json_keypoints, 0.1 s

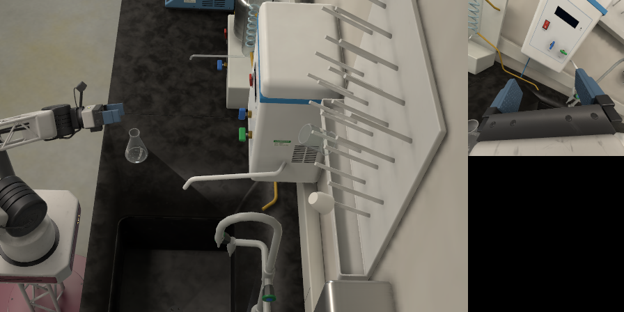R 358 188 395, 99 12 12, 1 -77 64, 94. Camera 620 -1135 2052, 5 58 -82, 100 0 6
{"arm": {"points": [239.5, 174.1, 380.9, 357.1, 231.7, 359.0, 358.4, 144.3, 431.9]}}

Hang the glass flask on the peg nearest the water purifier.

{"arm": {"points": [225.2, 197.8, 346.6, 339.3, 261.2, 321.8, 349.0, 165.1, 381.9]}}
